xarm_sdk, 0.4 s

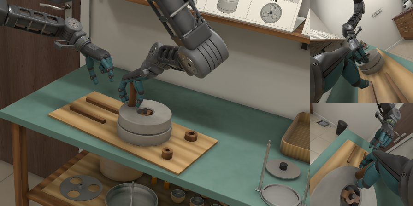R 327 -76 111, 1 -1 -100, 7 100 -1, 42, tips 15 18 124, 24 75 125, 7 76 125, -10 40 66. L 338 62 142, 0 -42 -91, -2 91 -42, 41, tips 15 -9 124, 15 -85 125, 6 -44 74, -10 -40 66. Base. Camera -950 -1010 927, 74 49 -46, 58 -81 8
right.set_servo_cartesian([327.0, -76.3, 111.5, -179.5, 0.7, 176.2])
right.set_gripper_position(373)
right.move_thumb(15.4, 18.3, 124.2)
right.move_index(24.0, 75.3, 125.4)
right.move_middle(6.5, 75.7, 125.1)
right.move_ring(-9.8, 40.4, 65.7)
left.set_servo_cartesian([337.7, 61.5, 141.9, -155.1, -0.6, -179.1])
left.set_gripper_position(359)
left.move_thumb(15.3, -8.8, 124.0)
left.move_index(15.0, -84.8, 125.4)
left.move_middle(6.1, -43.8, 74.1)
left.move_ring(-10.0, -40.0, 66.2)
base.move(0.0, 0.0, 0.0)

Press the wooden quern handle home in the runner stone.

right.set_servo_cartesian([326.6, -76.2, 137.2, -179.6, 0.7, 176.2])
right.move_thumb(15.9, 18.5, 124.2)
right.move_index(24.0, 75.4, 125.4)
right.move_middle(6.5, 75.8, 125.1)
right.move_ring(-9.8, 40.2, 65.0)
left.set_gripper_position(358)
left.move_thumb(15.3, -8.1, 124.0)
left.move_index(15.0, -85.2, 125.0)
left.move_middle(6.1, -43.8, 74.2)
left.move_ring(-10.1, -40.3, 65.5)
